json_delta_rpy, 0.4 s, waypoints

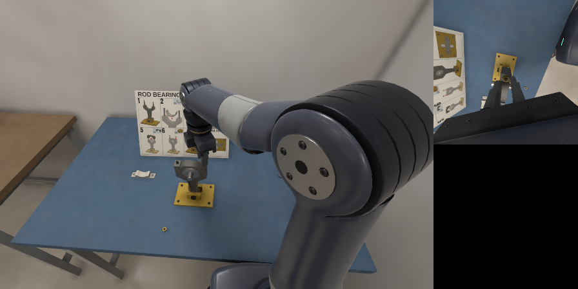R 414 218 233, 0 0 -100, -89 -45 0, 22. Base. Head 2 45. Camera 22 158 692, 70 3 -71, 4 -100 0

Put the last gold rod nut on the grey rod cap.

{"arm": {"position": {"x": -25.7, "y": 29.8, "z": 21.8}, "rotation": {"roll": 2.9, "pitch": -9.9, "yaw": 20.1}}, "base": {"forward": 0.0, "left": -0.1, "turn_left": 0.0}}
